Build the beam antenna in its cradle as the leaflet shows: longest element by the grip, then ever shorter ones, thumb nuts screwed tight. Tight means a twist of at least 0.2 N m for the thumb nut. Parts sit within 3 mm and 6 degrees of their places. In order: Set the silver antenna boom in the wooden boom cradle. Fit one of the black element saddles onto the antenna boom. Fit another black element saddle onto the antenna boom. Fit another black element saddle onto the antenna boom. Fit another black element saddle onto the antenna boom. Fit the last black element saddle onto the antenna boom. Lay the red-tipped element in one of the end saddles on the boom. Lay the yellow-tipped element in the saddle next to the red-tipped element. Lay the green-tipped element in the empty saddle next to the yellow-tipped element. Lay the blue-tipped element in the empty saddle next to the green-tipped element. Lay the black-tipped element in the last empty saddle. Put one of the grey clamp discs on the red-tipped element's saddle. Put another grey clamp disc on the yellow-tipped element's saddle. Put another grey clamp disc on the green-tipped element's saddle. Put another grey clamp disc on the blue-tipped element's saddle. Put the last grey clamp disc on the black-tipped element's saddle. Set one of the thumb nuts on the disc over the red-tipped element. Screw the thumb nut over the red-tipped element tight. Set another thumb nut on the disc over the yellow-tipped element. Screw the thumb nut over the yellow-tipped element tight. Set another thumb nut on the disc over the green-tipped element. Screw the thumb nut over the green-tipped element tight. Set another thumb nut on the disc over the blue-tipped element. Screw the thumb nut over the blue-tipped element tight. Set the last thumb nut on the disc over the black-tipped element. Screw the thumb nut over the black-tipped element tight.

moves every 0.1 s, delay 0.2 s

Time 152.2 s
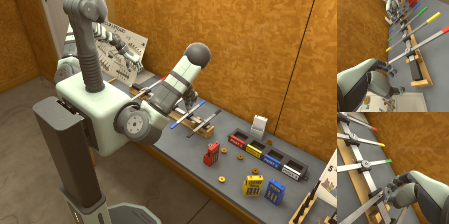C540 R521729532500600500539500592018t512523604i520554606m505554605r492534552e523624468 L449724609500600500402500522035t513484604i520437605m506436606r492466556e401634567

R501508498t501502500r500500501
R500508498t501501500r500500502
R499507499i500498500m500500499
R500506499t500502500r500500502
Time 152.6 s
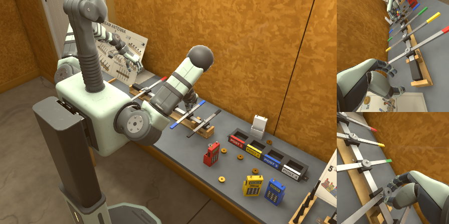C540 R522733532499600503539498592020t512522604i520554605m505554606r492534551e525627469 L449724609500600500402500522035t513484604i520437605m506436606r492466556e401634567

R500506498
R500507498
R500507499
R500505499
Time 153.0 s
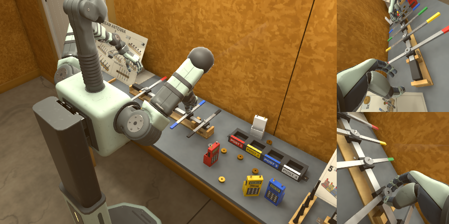C540 R522736532499600503539498592020t512521605i520554606m505554605r492534554e525629470 L449724609500600500402500522035t513484604i520437605m506436606r492466556e401634567

hold
Rt500502500
Rr500499501
hold
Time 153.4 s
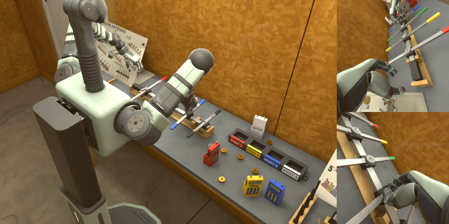C540 R521737532499600503539497592020t512521605i520554606m505554605r492534554e525630471 L449724609500600500402500522035t513484604i520437605m506436606r492466556e401634567

Rt500501500i500499500
Rt500500499i500501500r500501499
R501500498t500499500m500501500
Ri500501500
R500500498t500498500i500501500m500502500
Rt500498500i500502500m500502500
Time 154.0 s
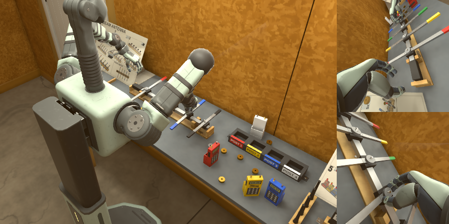C540 R522737532499600503539498592021t512521605i520555606m505555605r492535554e525630471 L449724609500600500402500522035t513484604i520437605m506436606r492466556e401634567

R500494498t500493500i500505500m500505500
R501483496500501500500t500492500i500508500m500507501r500499501
R506477488500507500500t500496500i500506500
R514479473500516500500t500499500r500499501
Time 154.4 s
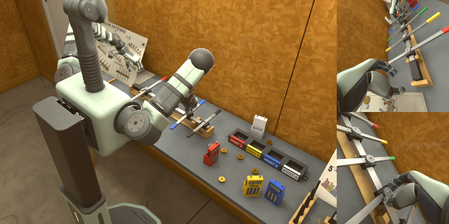C540 R522734531499600503540498592031t512516605i520560606m505560605r492534554e525628469 L449724609500600500402500522035t513484604i520437605m506436606r492466556e401634567

R521486461500523500500t500502500m500501500r500500501
R525493455499527500500
R527500453498529500500i500499500e500494492
R527506453498529501500
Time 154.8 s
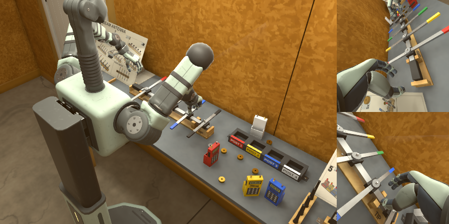C540 R529728519500600503563498578035t512515605i520563606m505563605r492534555e523620463 L449724609500600500402500522035t513484604i520437605m506436606r492466556e401634567

R526516456499527501500
R522528462499523500500
R517532469499519500500
R512528478499513500500
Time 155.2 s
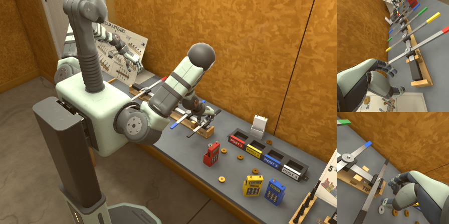C540 R541735498500600501591500542034t513516605i520562606m505563605r492534555e526624463 L449724609500600500402500522035t513484604i520437605m506436606r492466556e401634567

R507519486500508500500
hold
hold
hold
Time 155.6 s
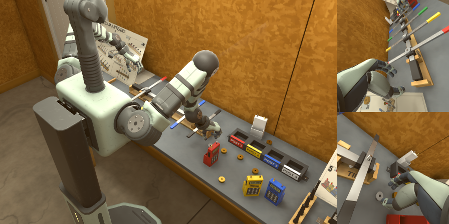C540 R545743491499600501596500529034t513516605i520562606m505563605r492534555e529631467 L449724609500600500402500522035t513484604i520437605m506436606r492466556e401634567

hold
R502510498499500500500
R503520497
R503521498
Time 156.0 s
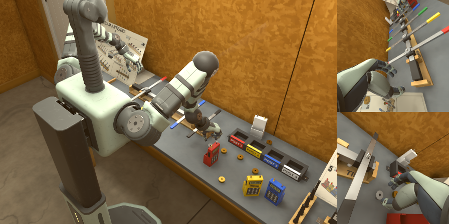C540 R545743491500600501596500529034t513516605i520562606m505563605r492534555e529632468 L449724609500600500402500522035t513484604i520437605m506436606r492466556e401634567

R501518499500500499500
R500514498
R500510498500500500500t500502500i500496500m500498500
R499506498t500505500i500493500m500495500
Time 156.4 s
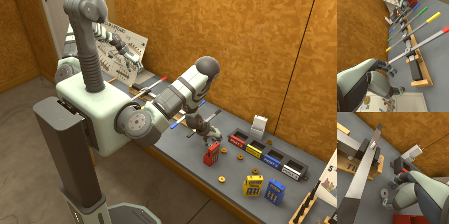C540 R546753491500600499596500529034t513516605i520562606m505563605r492534555e531640471 L449724609500600500402500522035t513484604i520437605m506436606r492466556e401634567

R500502499t500505500m500495500
Rt500505500m500495500
Rt500505499i499494498m500497499
Rt501517495i499488497m500492497r500500498
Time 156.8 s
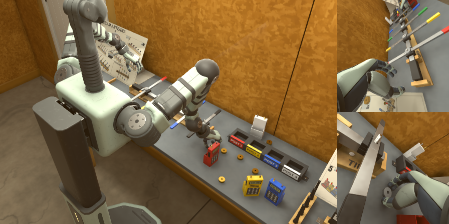C540 R546754491501600500596499529024t513521605i520558606m505557605r492534555e531641472 L449724609500600500402500522035t513484604i520437605m506436606r492466556e401634567

Rt503526490i498485495m499488495
Rt502517495i499490497m500493498r500500497
Rt502510497i499492498m500498499
Rt502508498i499493499m500499500r500500498
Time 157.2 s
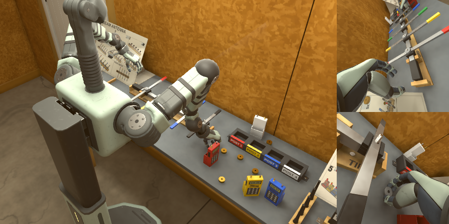C540 R546754491500600499596500529016t512525603i520554605m505552604r492534553e531641472 L449724609500600500402500522035t513484604i520437605m506436606r492466556e401634567

Rt502506499i499494499m500501500r500500498
R499500499t502504499i499496499r500500498
R499492499500499500500t502502500i499497499m500502501r500500498
R499481500500497500500t502501500r500501499
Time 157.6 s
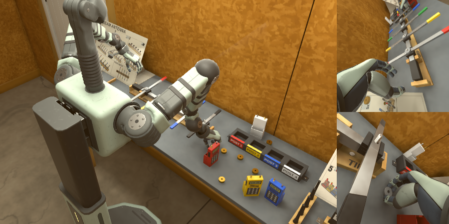C540 R546754491501600500596500529017t512524604i520554606m505553604r492534551e531641472 L449724609500600500402500522035t513484604i520437605m506436606r492466556e401634567

R499471503500490500500i499497499
R498464505500481500500t501501500r500501501
R498459507500475500500i500498500r500500502e506465451
R497457510500472501500t501503500e506469444
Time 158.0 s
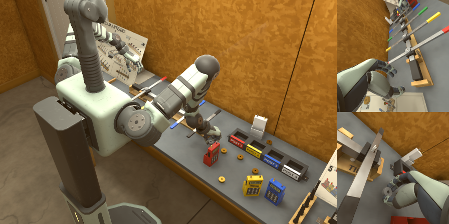C540 R545743493501600499590500544020t513522604i520554605m505555605r492535550e530629463 L449724609500600500402500522035t513484604i520437605m506436606r492466556e401634567

R496462517500469500500t501505499i500497500m500499500e505479450
R494472524500467500500t501504499e504491466
R493487532500469500500t500503499e505503489
R492500536500475500500t500502500r500500501e506511510
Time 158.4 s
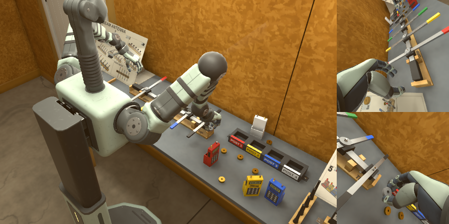C540 R543727500500600499561500579019t513523604i520555606m505554605r492535551e532620443 L449724608500600500402500522035t513484604i520437605m506436606r492466556e401634567

R492507530500485500500t500501500e505513519
R494509521500494500500t501501500m500501500r500499502
R496505510
R498501501
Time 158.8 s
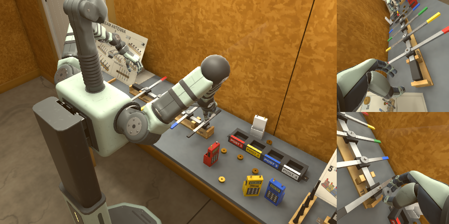C540 R540729514500600499539501592020t512522605i520554606m505554605r492534553e534624449 L449724609500600500402500522035t513484604i520437605m506436606r492466556e401634567

hold
Rr500500501
hold
hold
